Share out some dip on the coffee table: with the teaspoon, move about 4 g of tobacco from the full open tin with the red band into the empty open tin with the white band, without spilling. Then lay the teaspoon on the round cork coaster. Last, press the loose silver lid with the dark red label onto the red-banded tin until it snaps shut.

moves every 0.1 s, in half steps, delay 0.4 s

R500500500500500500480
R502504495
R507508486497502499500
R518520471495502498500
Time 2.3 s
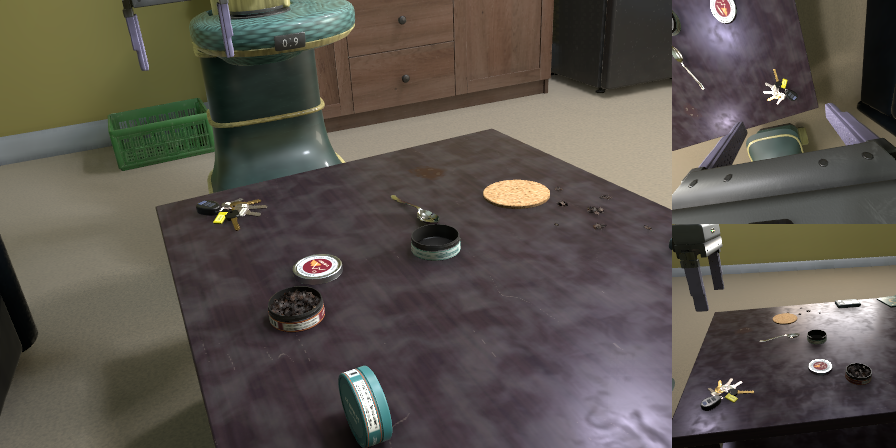C526 R443540478500600501403500475110e447432539

R528532453493502499500
R537546434490504498500
R544556418486506497500
R548560412484506498500
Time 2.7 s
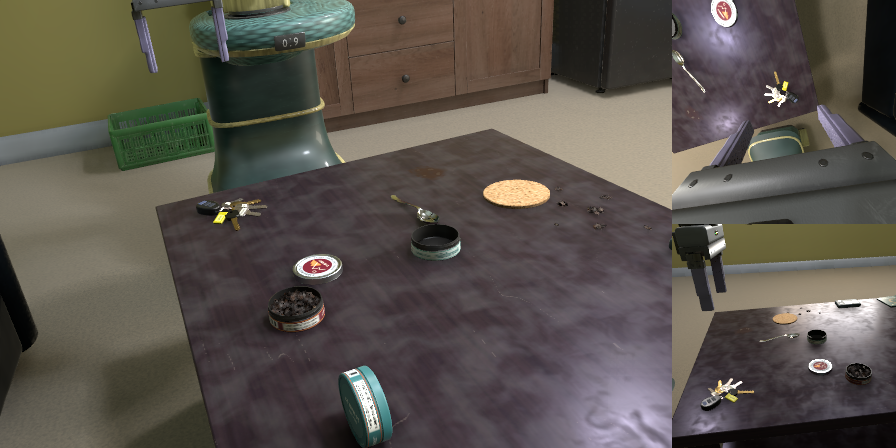C526 R443541477501600500403501476090e447433538

R549562410484506498500
R550560409484506498500
R550562409484506498500
R551562411484506498500
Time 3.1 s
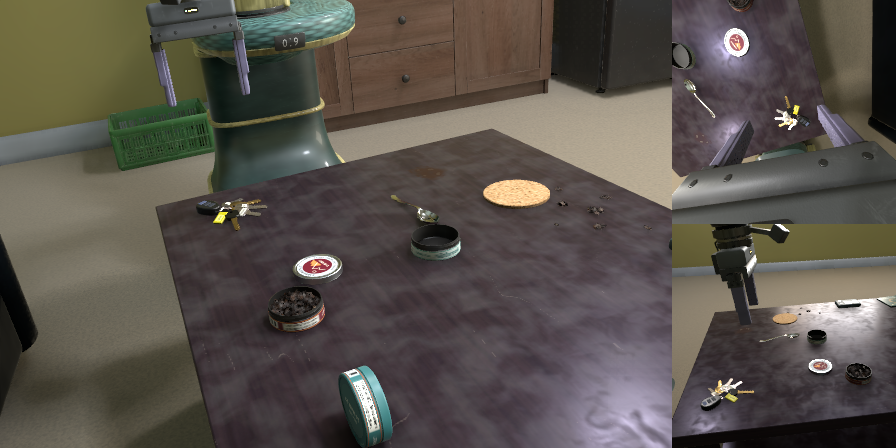C526 R452552461502600491402500480090e450441527

R549562410483506496500
R547560411486506497500
R543560412487504499500
R535558418488504498500
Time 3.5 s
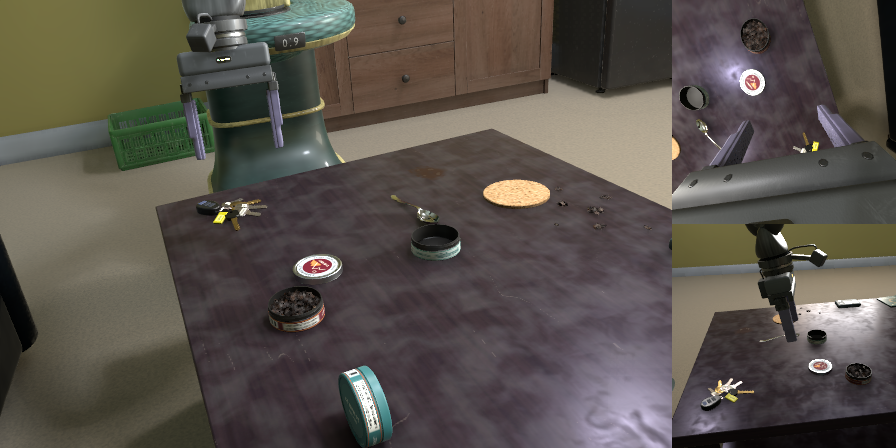C526 R462564444503598482401500483090e457456514

R520554424
R510542441
R505530461
R501514478
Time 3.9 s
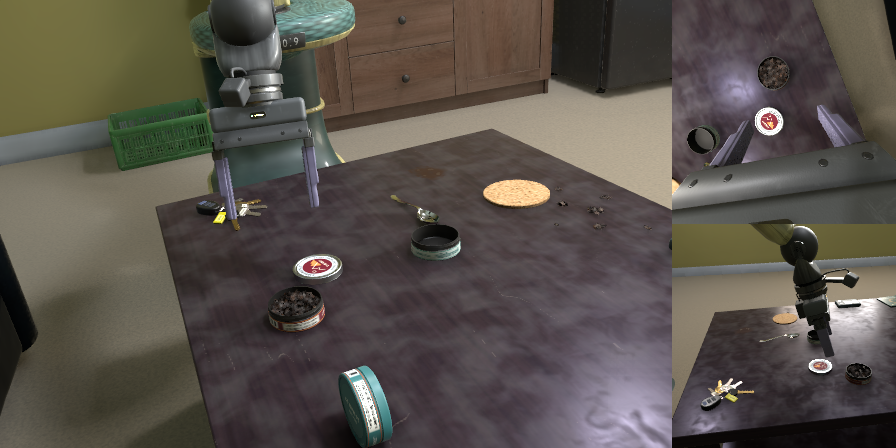C526 R474580422503596471401500488090e464475504

R501506491498500501500
hold
hold
hold
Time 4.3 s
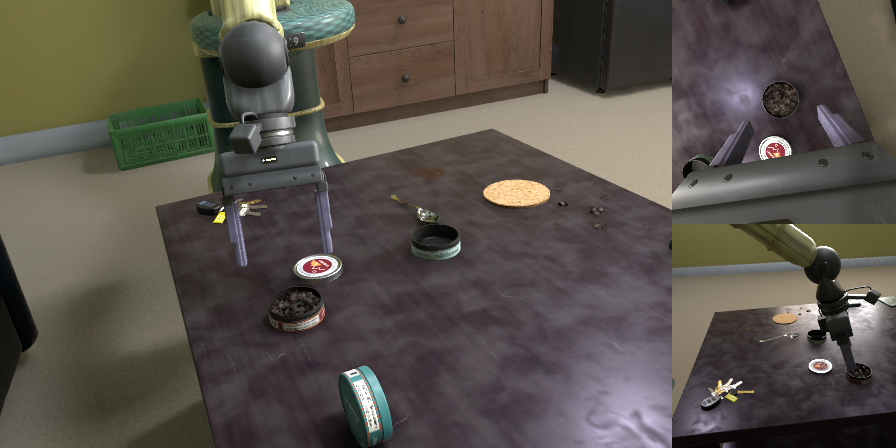C526 R476588411504595470401500489090e466494498

R501504497
R501510493
R502522488497500499500
R504532483496500500500
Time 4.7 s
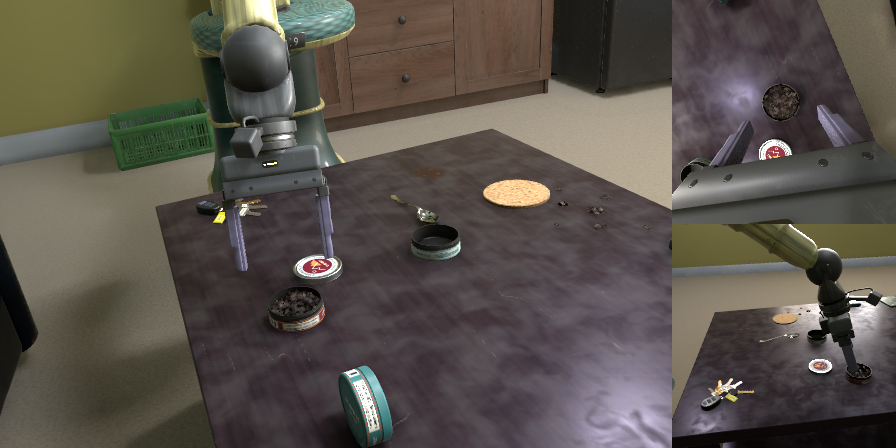C526 R476589411503595469401500489090e466496498

R505542481496500500500
R507544480
R504536483497500499500
R503528488
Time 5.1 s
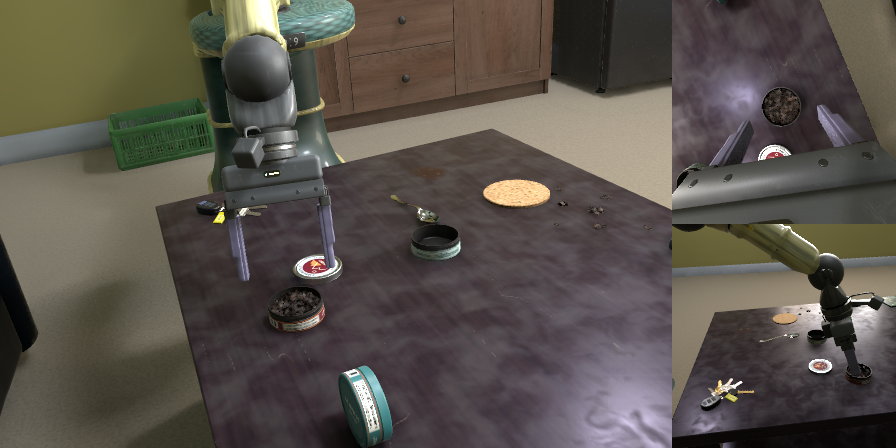C526 R476592409504595468401500489090e466500497

R501518493
R500512496
hold
hold
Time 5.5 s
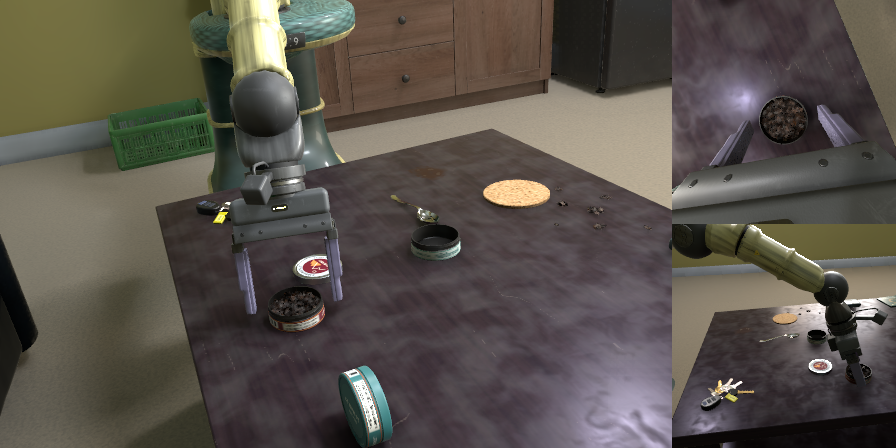C526 R477601405504594467401500489090e466514496

hold
R500498500498500501460
R500498500498500501460
R500498500500500500460
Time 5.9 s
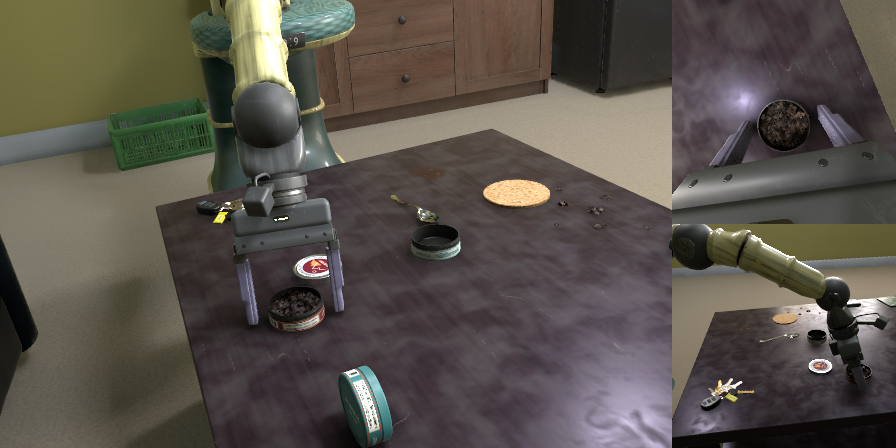C526 R477603404504594466401500489090e466520497

R499500503500500500460
R501500502500500500490
R500500500500500500490
R500500500500500500490
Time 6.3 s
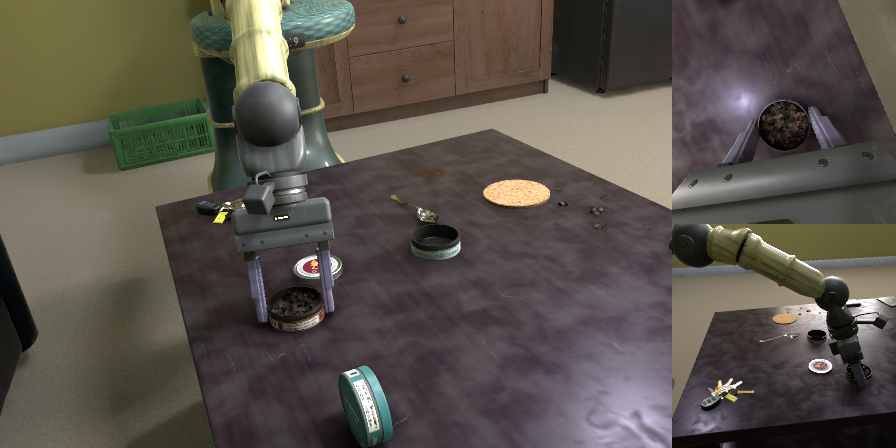C526 R477603404504594466401500489065e466518497

hold
hold
hold
hold
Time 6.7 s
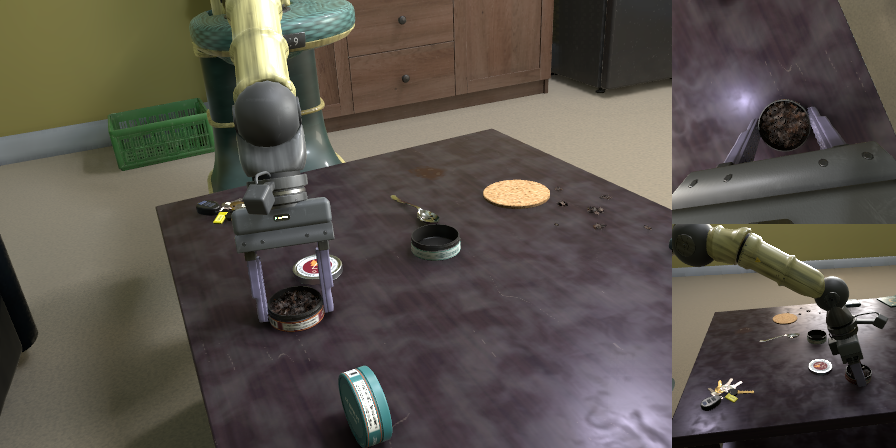C526 R477603404504594466401500489065e466518497

hold
R501496502
R502488506
R504476509
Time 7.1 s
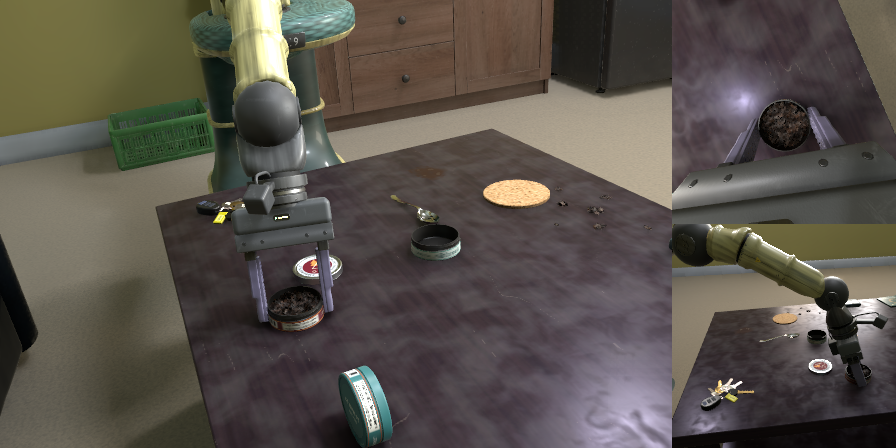C526 R477603404504594466401500489064e466518497

R505470517
R510474535
R517480551
R523490564
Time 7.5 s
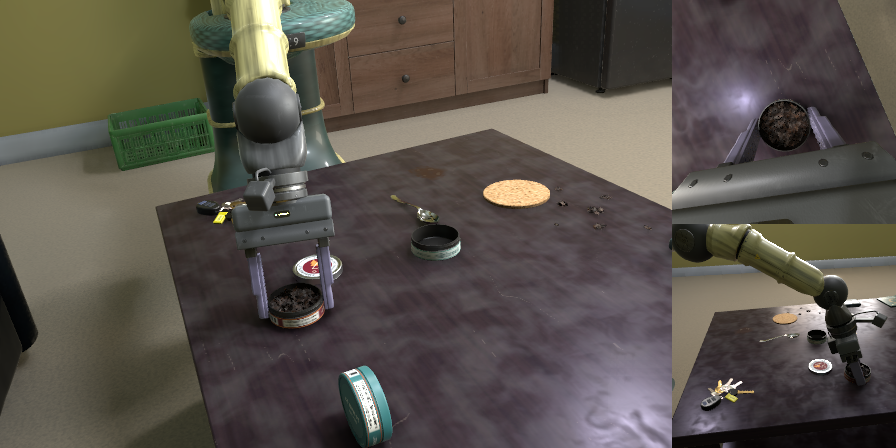C526 R478602405504594466401500489064e467516497

R526496576
R525498580
R525498580
R525500579
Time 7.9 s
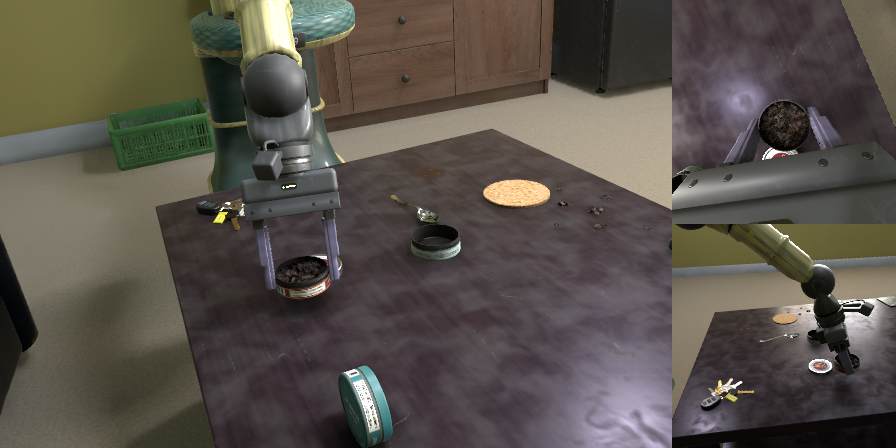C526 R481596413504594465401500489064e469499498

R527500578502500499500
R526502572
R521506560
R516508548
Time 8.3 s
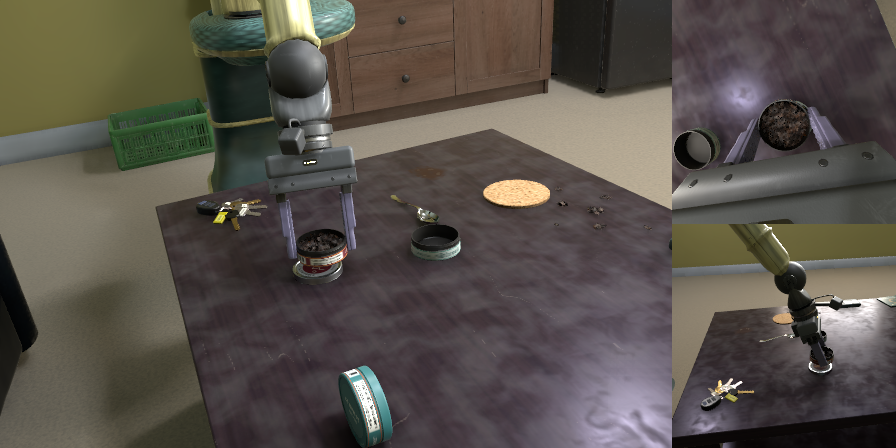C526 R486596431504594465401500489064e475484502

R510510535
R508514523
R505518513
R504518509
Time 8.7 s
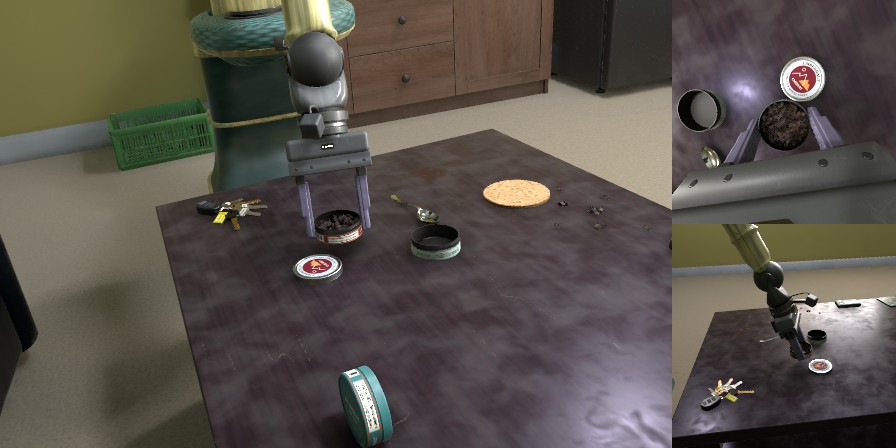C526 R491597445504594466401500489064e481476507

R503516507
R502512504
R502508504
R501502502
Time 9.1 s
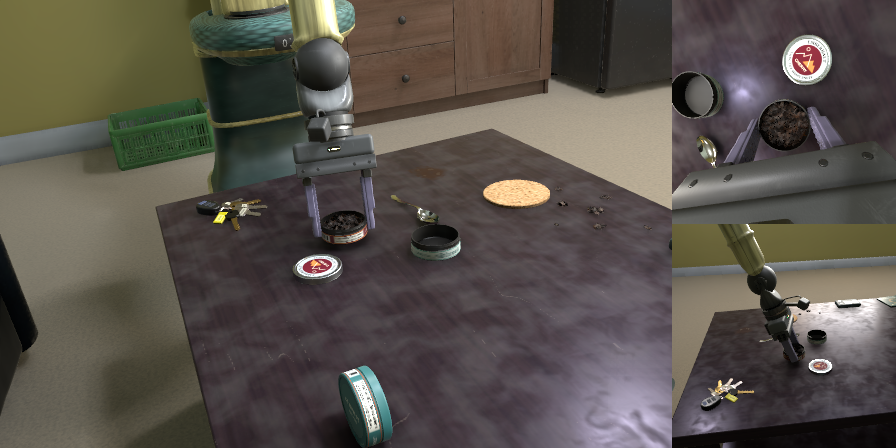C526 R492600449504594466401500489064e483476508

hold
hold
hold
R500502500500500500523
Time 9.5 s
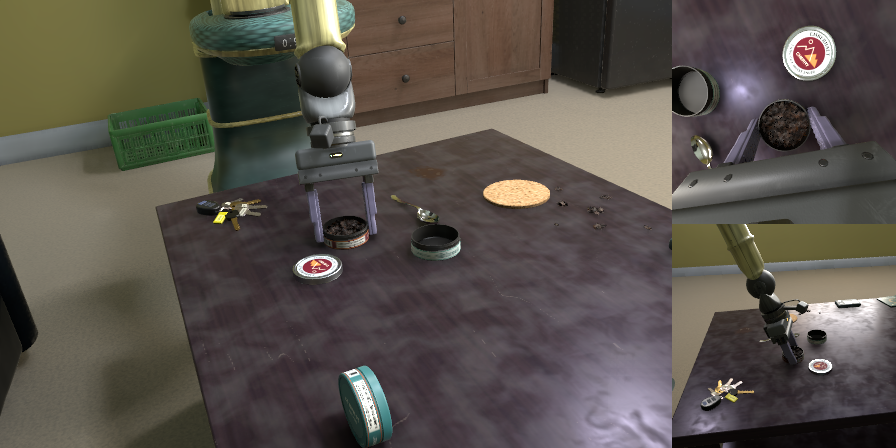C526 R493603450504594466401500489065e484478507

hold
hold
hold
R499496503
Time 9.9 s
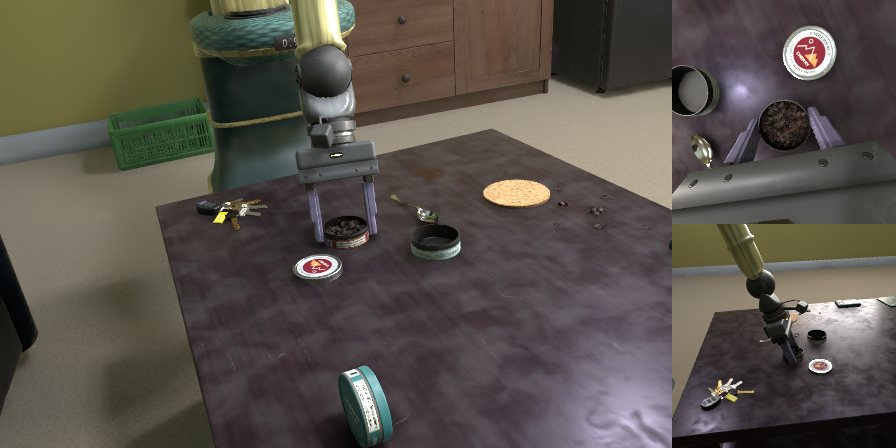C526 R493603450504594466401500489066e484478507

R500486504
R499472507
R498456512
R497454514
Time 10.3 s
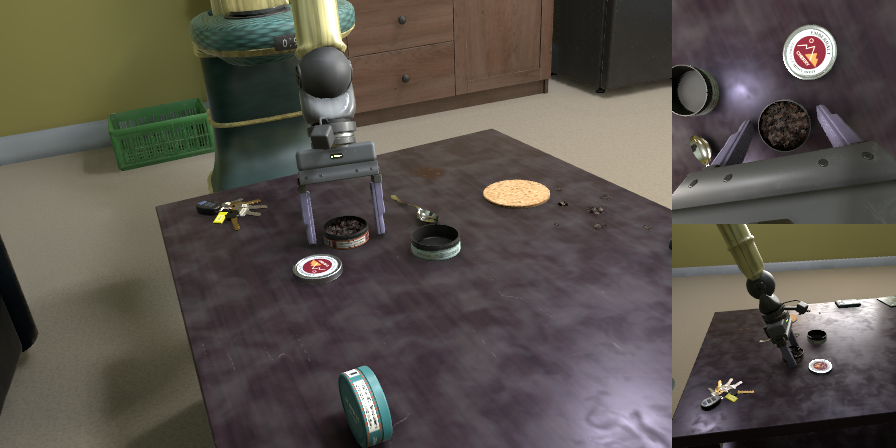C526 R493603450504594466401500489088e484478507

R498462512
R501476508502492499460
R507490506503482501460
R510498509504468500460
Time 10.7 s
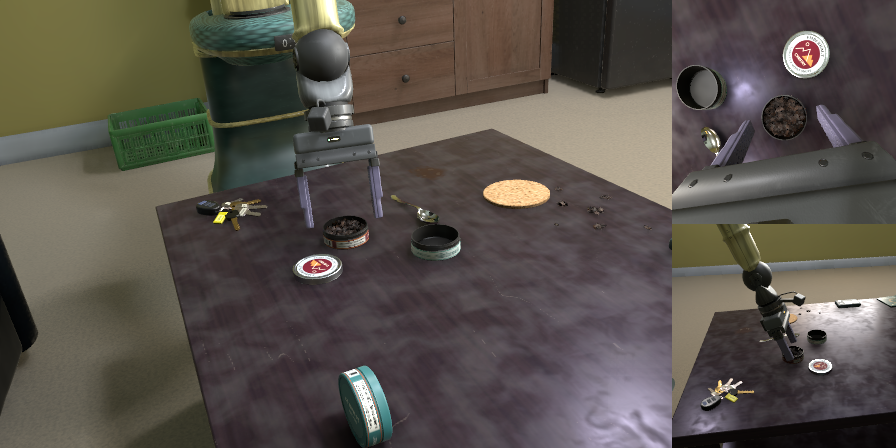C526 R493596452504594465401500489088e484473509

R515502511505452502474
R516502513505442502500
R521502515505438502500
R519500514505440502500
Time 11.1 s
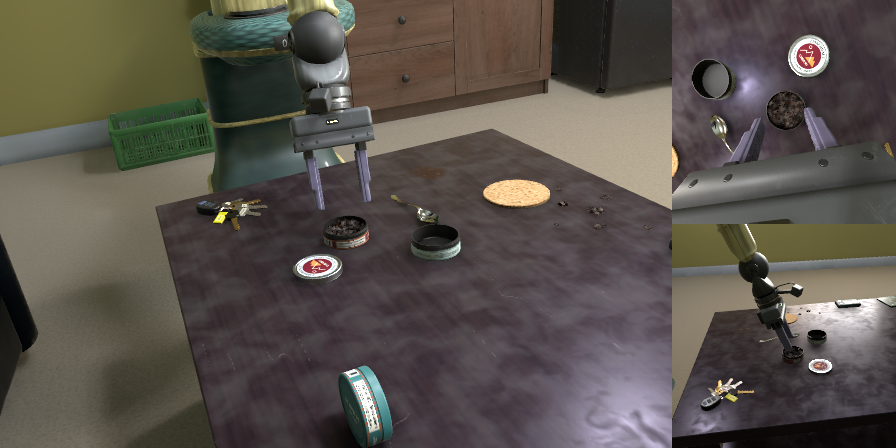C526 R494592454507594467402500479045e481468511

R519500514506440504500
R517502514504440505500
R514502513504440505500
R514500513504440505500
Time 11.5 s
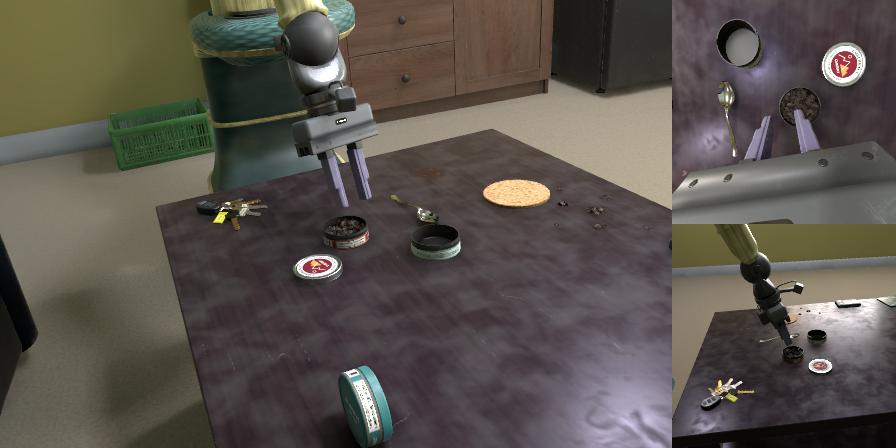C526 R497592457517596476420500440030e469468508

R514500513502440506500
R515502515501440506500
R515502515501440506500
R514502513501440506500
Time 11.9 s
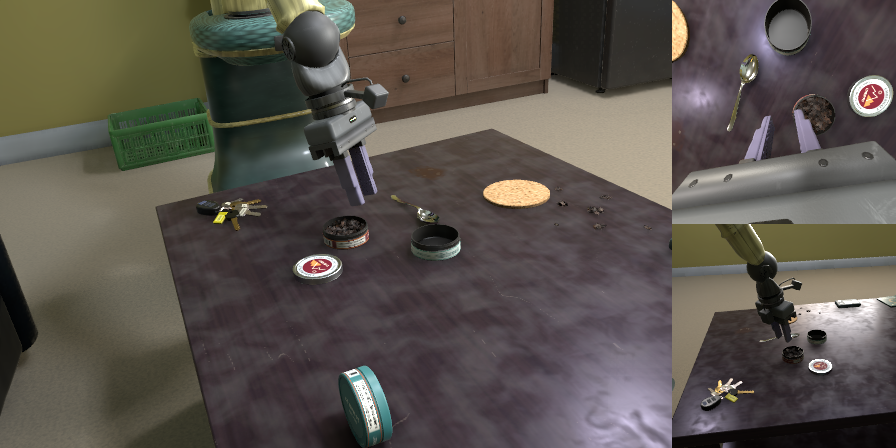C526 R501592460522597489455500411030e460472505

R514500513501440506500
R514502513499440507500
R512502512498440505500
R514500512498440505500
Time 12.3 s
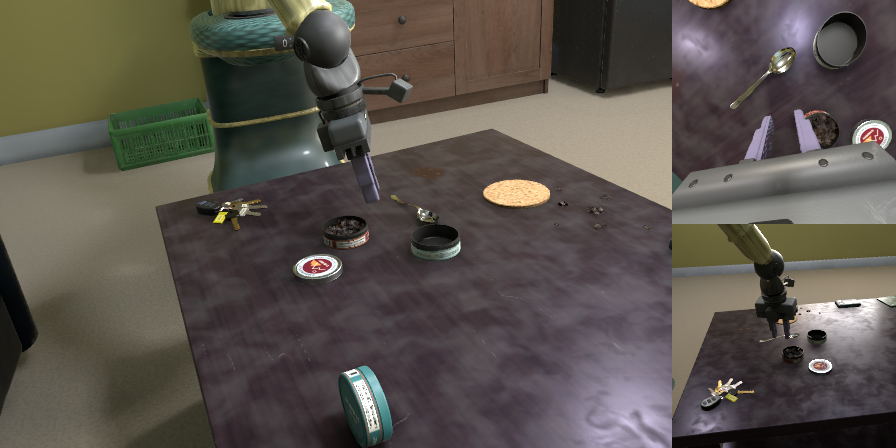C526 R504593463520598498494500400030e455477503

R511500511496440506500
R514500512496440506500
R514502512496440506500
R514502512495442504500
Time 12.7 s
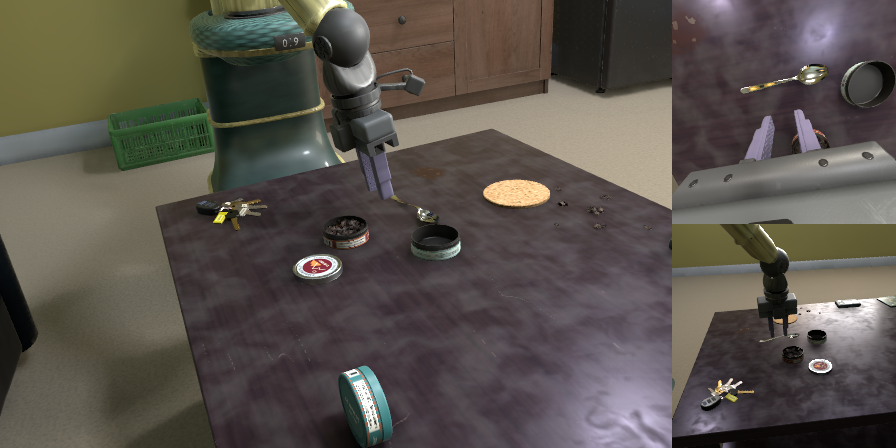C526 R507593466514599507544500410030e455481501

R513500510494442502500
R513500510494440502500
R515500509494440502500
R515500511494440502500
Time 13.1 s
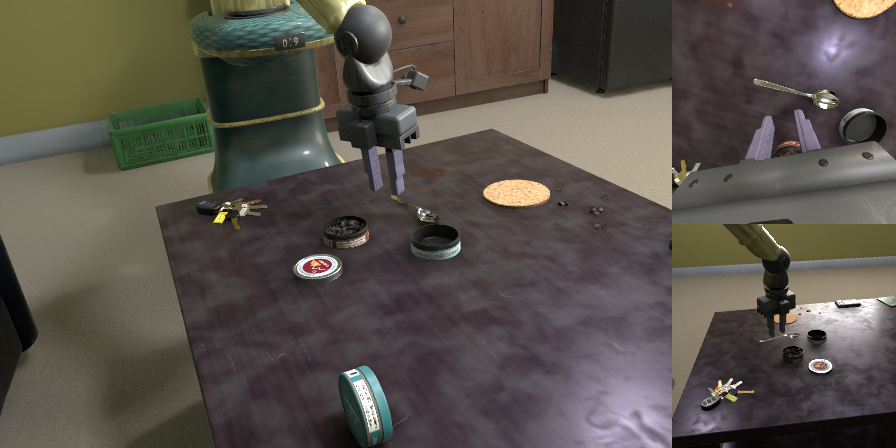C526 R510593469506599508579500439030e458484500

R515500509494440501500
R514500507494444501500
R512500508494450501500
R510500509496456500500
